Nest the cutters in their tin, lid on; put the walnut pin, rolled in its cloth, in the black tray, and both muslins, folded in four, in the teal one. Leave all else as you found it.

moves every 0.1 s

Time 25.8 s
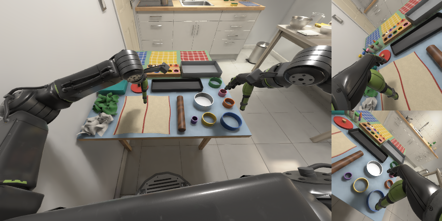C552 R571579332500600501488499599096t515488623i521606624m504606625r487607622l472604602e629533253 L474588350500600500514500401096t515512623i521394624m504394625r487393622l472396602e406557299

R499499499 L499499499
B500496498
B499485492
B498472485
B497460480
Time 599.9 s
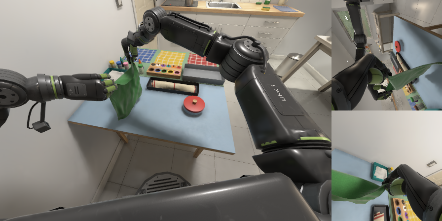C552 R457569379481598511416478549000t514546623i522551626m507553628r488547621l472549609e550540322 L447569328516553583402500519000t509450622i521453624m502446629r488453622l472451609e369573247

R501498500499497499500 L501498498
hold
hold
R502499499
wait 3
R504498499500499500500 L504498499
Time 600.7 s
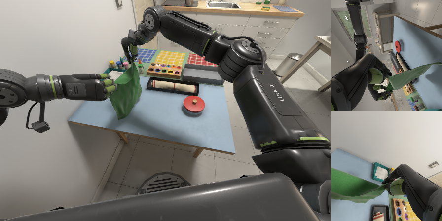C552 R457568379482598510415479548000t513546623i522551626m507553628r488547621l472549609e549540322 L447568328516553583402500519000t509450622i521453624m502446629r488453622l472451609e369573247

R507498500 L507498498499500500500
R511497499500499500500 L510497497498500500500
R514496498499499500500 L513496497498500501500
R517495497498498499500 L518495497497500500500
R521494496498497499500 L522494496497500500500
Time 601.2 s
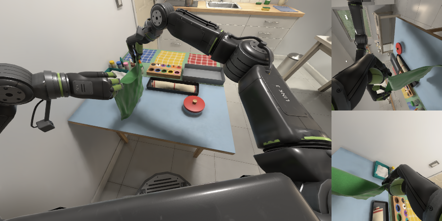C552 R464567378483598508413481546000t513546623i522551626m507553628r488547621l472549609e553541322 L454567327516557581402501519000t509450622i521453624m502446629r488453622l472451609e371574254

R526494495499497499500 L526494495496500500500
R530495495498497499500e522497498 L529493495495500500500
R530495495497497499500 L530494495495500500500
R530496494498497498500 L530496494495500499500
R530497494498497498500 L530498494495500499500
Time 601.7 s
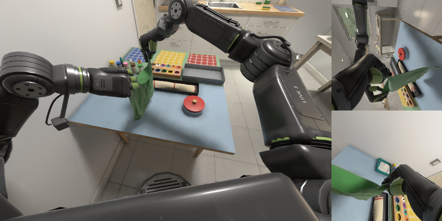C552 R484567376485599504410485541000t513546623i522551626m507553628r488547621l472549609e570542322 L474567325517564575402504519000t509450622i521453624m502446629r488453622l472451609e384575270

R530499494498497499500 L530499494496500500500
R530500494498496499500 L530499493496500500500
R530500493497496499500 L530499493495500499500
R530500493497497499500 L529500494495500499500
R529500494498497498500 L528500494495501500500
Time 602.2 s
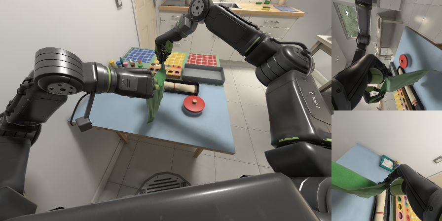C552 R498567373486599499408488537000t513546623i522551626m507553628r488547621l472549609e581544319 L488567322517569570402506519000t509450622i521453624m502446629r488453622l472451609e395574285

R526499494498497498500e514499495 L526500494496501500500
R522500495498498499500e513499495 L522499495497500499500
R517500496498498499500 L518499495497500499500
R514499496499498499500 L514500496497500500500
R510499497 L509500497
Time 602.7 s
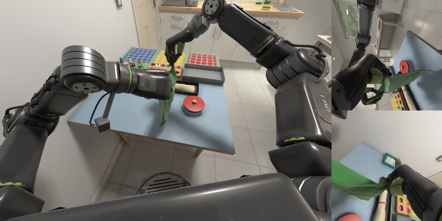C552 R510568371489599495406491533000t513546623i522551626m507553628r488547621l472549609e588545316 L500568319518574565402508519000t509450622i521454624m502446629r488453622l472451609e405572293

R506499498 L506499497
R502499498
hold
hold
hold
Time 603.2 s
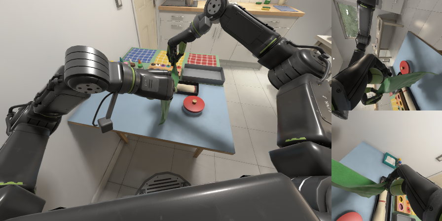C552 R511568371489599495406491533000t513546623i522551626m507553628r488547621l472549609e589545316 L501568319518574565402508519000t509450622i521454624m502446629r488453622l472451609e407572294

hold
R499499499 L499499499
R498499498
L499499499
R499499499500499500500
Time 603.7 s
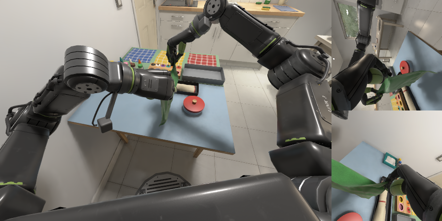C552 R511568370489599495406491533000t513546623i522551626m507553628r488547621l472549609e589545316 L501568319518574565402508519000t509450622i521454624m502446629r488453622l472451609e406572294

hold
hold
hold
hold
hold
R500501498 L499501499
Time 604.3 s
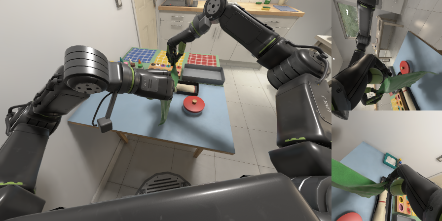C552 R511568371489599495406491532000t513546623i522551626m507553628r488547621l472549609e589545316 L501568319518574565402508519000t509450622i521454624m502446629r488453622l472451609e406572294

R500503498 L499503499
R499505499 L499505499499500500500
R499507499500501500500 L499507499
R497510499 L497510499
R496511500 L496512499500500499500
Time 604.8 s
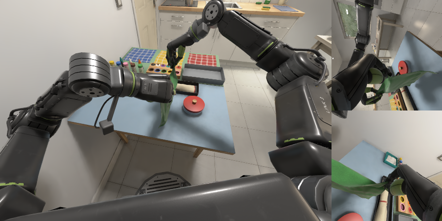C552 R511572371489599495406491533000t513546623i522551626m507553628r488547621l472549609e589547316 L501572319518575564402508519000t509450622i521454624m502446629r488453622l472451609e405575292

R494513500501500500500 L495513500
R493514500501501500500 L493514500
R490514500501501500500 L490514501
R487513501 L487513501
R485510501501501500500 L484511502
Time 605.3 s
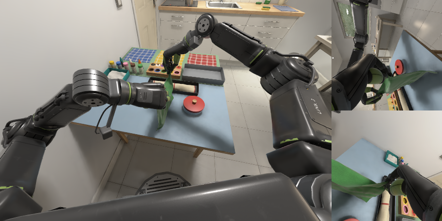C552 R506580371489599496406491534000t513546623i522551626m507553628r488547621l472549609e587551317 L496580320519574564402509519000t509450622i521454624m502446629r488453622l472451609e400581286

R484508502e490500504 L483509502500500499500
R483507502501501500500 L484507502
R482506502 L483505502
R483505502501501500500 L482504503
R483504502 L482505503
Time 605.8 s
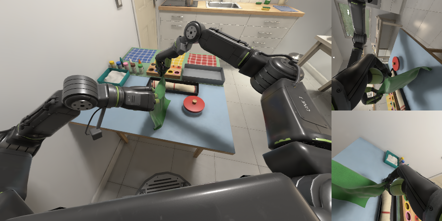C552 R497584373488599498407490536000t513546623i522551626m507553628r488547621l472549609e581552320 L487584322520574564402509519000t509450622i521454624m502446629r488453622l472451609e391583276

R482504502501500500500 L483505502
R482505502501501500500 L483504502
R483505502 L483505503500500499500
R483505502501501501500 L483506503
R483506503 L483506503
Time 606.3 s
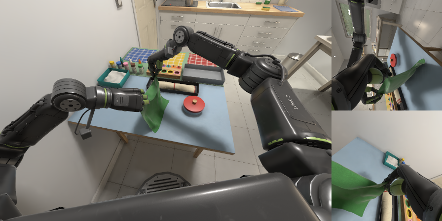C552 R487587375488599499408489537000t513546623i522551626m507553628r488547621l472549609e573553322 L477588324520574564402510519000t509450622i521454624m502446629r488453622l472451609e385583267

R483506502502501500500 L483506502
R484506502 L484506502
R485507502e486499502 L484507502499500500500
R485508502501501500500e485500503 L485508503499500499500
R485508502 L485509503
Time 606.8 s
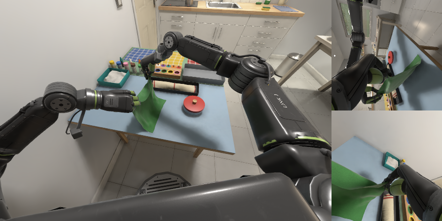C552 R473590377488599501408489538000t513546623i522551626m507553628r488547621l472549609e561552323 L463590325521574564403511519000t509450622i521454624m502446629r488453622l472451609e375580258

R486508502501501501500 L486509502
R486509502 L486509502
R487511502501501500500 L487510502500500500500
R487511501 L487511502
R488511501501501500500 L488512502
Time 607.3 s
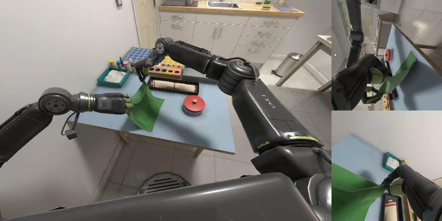C553 R465592373488599502409488540000t513546623i522551626m507553628r488547621l472549609e553551317 L455592321521574564403512519000t509450622i521454624m502446629r488453622l472451609e373576246

R488512502 L488512502
R489513502501501501500 L488513502500500499500
R489513501 L489513502
R489513501502501500500 L490513501
R489513501 L490513501
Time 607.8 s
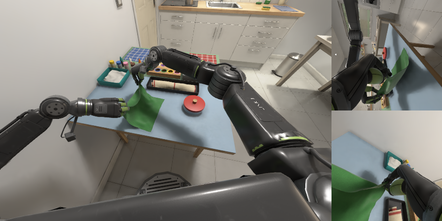C553 R459600374488599504410487541000t513546623i522551626m507553628r488547621l472549609e546555317 L448600323522574564403513519000t509450622i521454624m502446629r488453622l472451609e371577240

R490514501 L489513501
R491513501501501500500 L490513502
R492512500 L492512501
R494511500 L494511501500500499500
R495508500501501501500 L495509501
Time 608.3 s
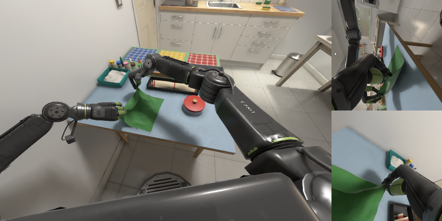C553 R453607375488599505410487542000t513546623i522551626m507553628r488547621l472549609e539559316 L443607324523574564403513519000t509450622i521454624m502446629r488453622l472451609e371578237

R496506501 L496507500
R498505500 L498504500
R499502499 L499502500
R500500499
hold
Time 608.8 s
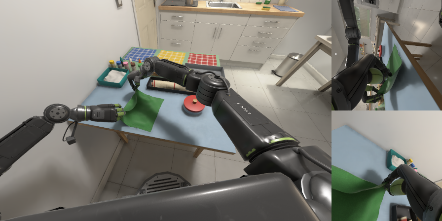C553 R452610376487599506410486542000t513546623i522551626m507553628r488547621l472549609e537561315 L441610324523574564403513519000t509450622i521454624m502446629r488453622l472451609e371579236

hold
L501499499
hold
hold
R502498499e499496500 L502499499
R503498500
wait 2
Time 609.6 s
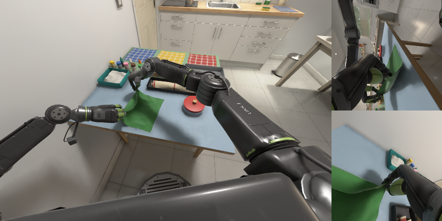C552 R452614381487599506410486542000t513546623i522551626m507553628r488547621l472549609e537564321 L441614330523574564403513519000t509450622i521454624m502446629r488453622l472451609e371583242

hold
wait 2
R502498498 L502498499
R504498498 L503498499
R506497498501500501500 L505498499500500501500
R507497497501499502500 L506497498500500502500
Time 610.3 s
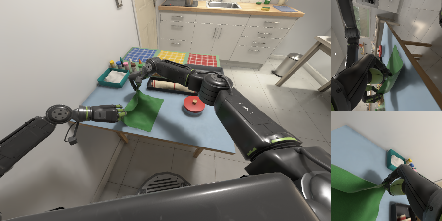C552 R453613381486599506410485542000t513546623i522551626m507553628r488547621l472549609e540564321 L442614330522574564403512519000t509450622i521454624m502446629r488453622l472451609e372583242

R509497497500499503500 L508497497500500502500
R511496497500499503500 L509497498501500503500
R513496497501499503500 L510497498501501503500
R514497496501499504500 L511497497501501503500
R515498496500499505500 L512498496500501504500
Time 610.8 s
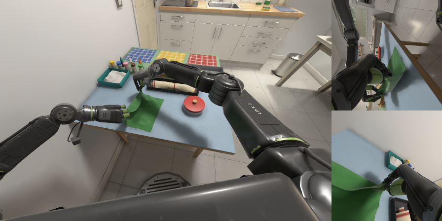C552 R458612380481598507411480540000t513546623i522551626m507553628r488547621l472549609e549566322 L446613329519574564402508520000t509450622i521454624m502446629r488453622l472451609e372583244

R515497496500499504500 L513498496500501504500
R515497496500499504500 L512498496501501504500
R515498495501499504500 L511498497501500504500
R515500495501499504500 L512499497501500503500
R515499496500499504500 L513500496501501503500
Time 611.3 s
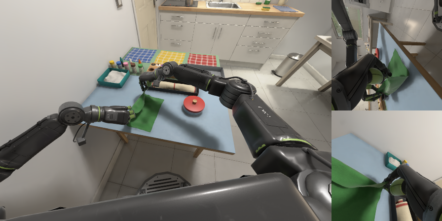C552 R467612378473596508412472538000t513546623i522551626m507553628r488547621l472549609e560569321 L453613327515574565402500522000t509450622i521454624m502446629r488453622l472451609e374585248

R515500496500499504500 L512501496501501504500
R515501496501499504500e517506496 L511501496501501504500
R515502496501499505500e517506495 L512502496501501504500
R515503495500499505500 L512503496501501504500
R515503496500499504500 L511503497500501504500
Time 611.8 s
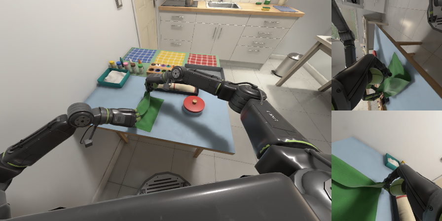C552 R478615376465593508414464536000t513546623i522551626m507553628r488547621l472549609e574575319 L464616326510574566403493523000t509450622i521454624m502445629r488453622l472451609e381589253

R515504496500499504500 L511504496500500503500
R514504496501499504500 L511504496501500503500
R513504495501499504500 L510504496501501504500
R512505496500498504500 L509504497501501504500
R511507496500498504500 L509505497501501504500
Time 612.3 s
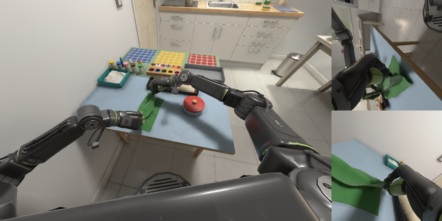C552 R485618375458590508416458533000t513545623i522550626m507553628r488547621l472549609e581581315 L468619324506574567404486524000t509450622i521454624m502445629r488453622l472451609e384592257

R511508496501499504500 L509506497501501503500
R511508496501499504500 L508507497501501503500
R509507496500499504500 L507507497501501503500
R508507497500499504500 L506506497501500503500
R506506498 L504505498500500503500
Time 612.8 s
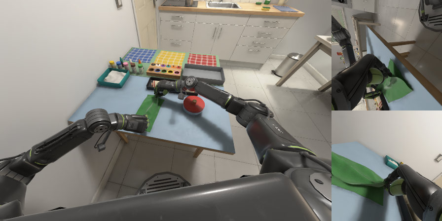C552 R490623373451587508418452531000t513545623i522550626m507553628r488547621l472549609e585588310 L472623323503573568405480525000t509450621i521454624m502445629r488453622l472451609e388596259

R505505498501500502500 L503504498
R503503498 L502503499500500501500
R502502498500500501500 L502502498501500501500
hold
hold
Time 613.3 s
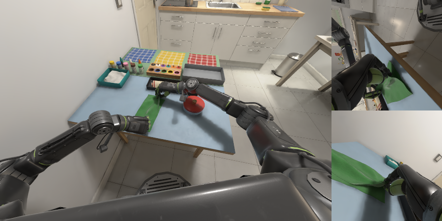C552 R491624373450586508419450531000t513545623i522550626m507553628r488547621l472549609e585590308 L473625323502573569406479525000t509450621i521454624m502445629r488453622l472451609e389597259

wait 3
R499499499 L499499500
hold
hold
R500499499
hold
Rt507533481r500501500 Lt511470482i497519490m504518490l500499500
Rt505518491i498491496m498494495r499510502l497509502 Lt509485492i499506497m503507494r499491502l497491502
Rt502487501i500516502m498518500r498525503l497525503 Lt507517502i500481502m501486498r499478502l497477503
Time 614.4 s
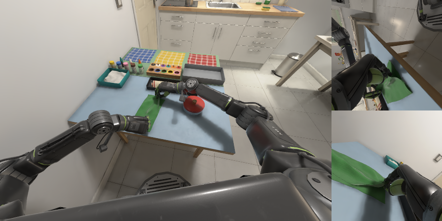C552 R490625373450586508419450531000t512546623i521551626m505554627r487552623l471554611e585590308 L473625323502573569406479525000t509449621i521453624m502443629r487448623l471446610e389597259

Rt502465502i501531501m498535499r499533501l500533501 Lt507537503i501462502m501474497r498465500l500467501
Rt503458501i500537499m499530498r500530499l502528498 Lt507545504i500465502m502474498r500471499l501475499
Rt501469500i499525498m499516498r502517498 Lt504535501i499473498m502481498r501484498l501486498
Rt500481499i499510498m500506498r501509498l502509498 Lt500514500i499491499m502492499r502494498l502492498
Rt500485499r501503499 Lt499502499
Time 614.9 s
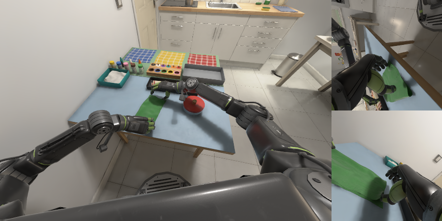C552 R490623373450586508419450531058t516514624i521588625m504586626r487586622l472587610e585590309 L473625323502573569406479525065t516494624i521414625m504414625r487416622l471415610e389597260

Rt499485499m500502500 L501499500t499498500i500501500
Rt499484499 Lr500499500
Rt498484499
Rt498484500
hold
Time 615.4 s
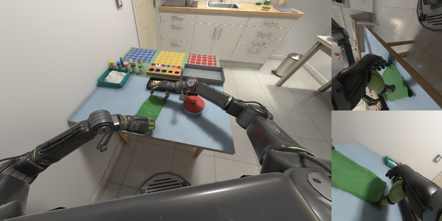C552 R490623373450586508419450531064t516509624i521588625m504588625r488588622l473590609e585590309 L473625323502573569406479525063t515492624i521415625m504414625r488414621l473412609e389597260

Rt498485499
hold
R503506499500500499500t498484498 L501498499
R503505499499500497500t498485499 L501498497
R503504499499500496500t497486499 L501498497
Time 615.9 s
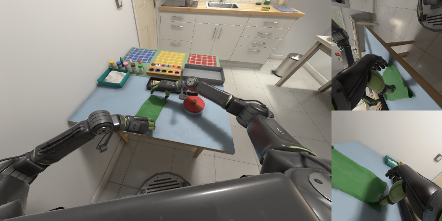C552 R490622373452587508418452532067t516505624i521588625m504588625r488588622l473590609e585588310 L473624323502573569406479525063t515492624i521415625m504414625r488414621l473412609e389597260

R503504499500500497500t497488498 L501498497
R503504499500500497500t497490498 L501498497
R503503500499500497500t497492498 L501498497
R503501500499500497500t498494499 L501498497
R502500500500500497500t498497499 L501498497
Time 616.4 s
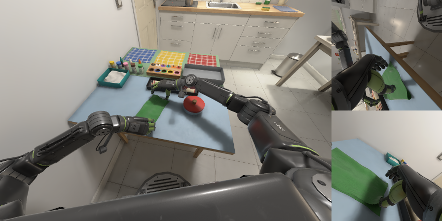C552 R491623374457590507416457533071t515501623i521588625m504588625r488588622l473590609e585585311 L473624322502573569406479525063t515492624i521415625m504414625r488414621l473412609e389597259

R502499499500500497500t499500499 L501498497
R502499499500500497500 L501498497
R501497500500500497500 L501498496
R501496501500500497500t501504502 L501498496
R501496500499500497500t501505502 L501498497
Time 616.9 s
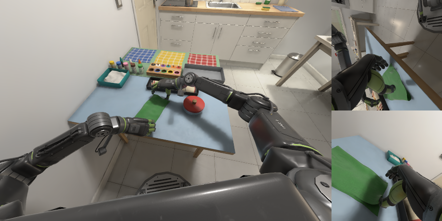C552 R492622374463593506413463533071t514502623i521588625m504588625r488588622l473590609e585582312 L474623320502573569406479525063t515492624i521415625m504414625r488414621l473412609e388597259

R501497500499500497500e499490505 L501498497
Re499492504
R501498499500501499500
R500499499
hold
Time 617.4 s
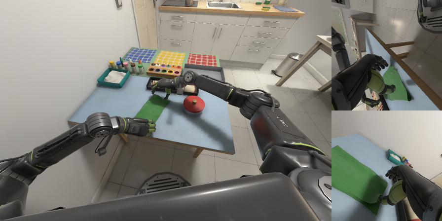C552 R492622374466594506412466534067t515506624i521588625m504588625r488588622l473590609e585579314 L474623319502573569406479525063t515492624i521415625m504414625r488414621l473412609e388597259

L500499499
hold
L500498499t500511500i500488500m500489500r500488500l500492497
R501498501 L500496499499499500500
R502498503 L501493499498497499500i500491500
R502498505 L501491500498495498500l500497499
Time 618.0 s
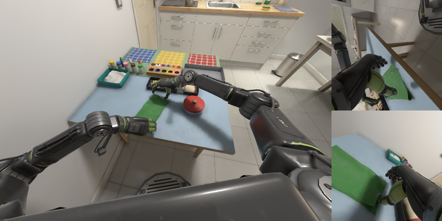C552 R493621375465594506413466534067t515506624i521588625m504588625r488588622l473590609e585579314 L474621319501574567405480523084t515502624i521404625m504404625r488403621l473405607e389596260

R503497505 L501488500498494498500
R504494506 L501485500497492497500l500499500
R505490505500501499500 L500484502496490496500l500499500
R507487502500503498500 L499487505495489496500
R508484500501504498500 L499489507495488496500
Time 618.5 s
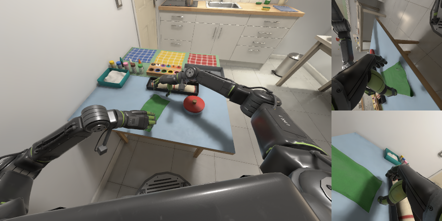C552 R495618378467594506413467536067t515506624i521588625m504588625r488588622l473590609e585577314 L474615321495578562401487508085t515503624i521403625m504403625r488402621l472403606e390596263

R507484499501503498500 L499491508494488496500
R508485498500503498500 L498491509494488495500
R509486496499504499500 L498491509495487495500
R510486493500505499500 L498492509495487496500
R510488491500505498500 L498492509495488496500
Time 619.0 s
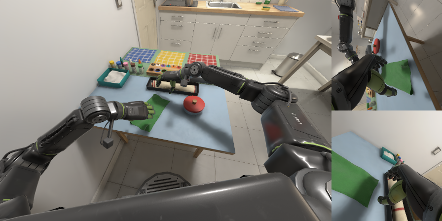C552 R501610376471595509415470543067t515506624i521588625m504588625r488588622l473590609e591571313 L472610326488586550401496483085t515503624i521403625m504403625r488402621l472402606e394597267

R510489491499506498500 L498492509495488495500
R511490490499506498500 L498492509495488495500
R511489490500505498500 L498491509495488496500
R511489490499505498500 L498491509495487496500
R510489490499505499500 L497492509495487496500
